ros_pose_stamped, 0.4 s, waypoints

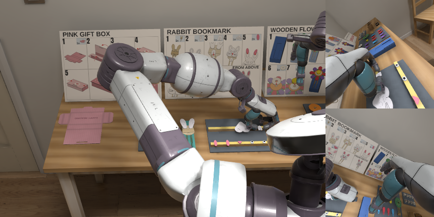R 704 -51 293, 0 0 -100, 100 0 0, 119, tips 21 -14 152, 30 130 154, 6 130 155. L 664 34 18, 0 -1 -100, -25 97 0, 8, tips 24 -38 133, 26 -79 135, 9 -54 93. Base. Camera -373 231 1049, 72 13 -68, 17 -99 -1
right_pose: {position: {x: 0.7043, y: -0.0507, z: 0.2926}, orientation: {x: -0.707, y: -0.707, z: 0.000, w: 0.000}}
right_gripper: {position: 0.1190}
right_thumb: {thumb_x: 0.0213, thumb_y: -0.0136, thumb_z: 0.1519}
right_index: {index_x: 0.0299, index_y: 0.1296, index_z: 0.1536}
right_middle: {middle_x: 0.0057, middle_y: 0.1302, middle_z: 0.1545}
left_pose: {position: {x: 0.6642, y: 0.0336, z: 0.0180}, orientation: {x: 0.126, y: -0.992, z: 0.002, w: 0.001}}
left_gripper: {position: 0.0084}
left_thumb: {thumb_x: 0.0240, thumb_y: -0.0377, thumb_z: 0.1327}
left_index: {index_x: 0.0263, index_y: -0.0787, index_z: 0.1350}
left_middle: {middle_x: 0.0088, middle_y: -0.0543, middle_z: 0.0927}
base: {forward: 0.0000, left: 0.0000, turn_left: 0.000}

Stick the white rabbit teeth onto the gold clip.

right_pose: {position: {x: 0.7046, y: -0.0507, z: 0.2925}, orientation: {x: -0.707, y: -0.707, z: 0.000, w: 0.000}}
left_pose: {position: {x: 0.6643, y: 0.0339, z: 0.0170}, orientation: {x: 0.126, y: -0.992, z: 0.002, w: 0.001}}
left_gripper: {position: 0.0001}
left_thumb: {thumb_x: 0.0240, thumb_y: -0.0437, thumb_z: 0.1327}
left_index: {index_x: 0.0264, index_y: -0.0732, index_z: 0.1359}
left_middle: {middle_x: 0.0088, middle_y: -0.0545, middle_z: 0.0926}
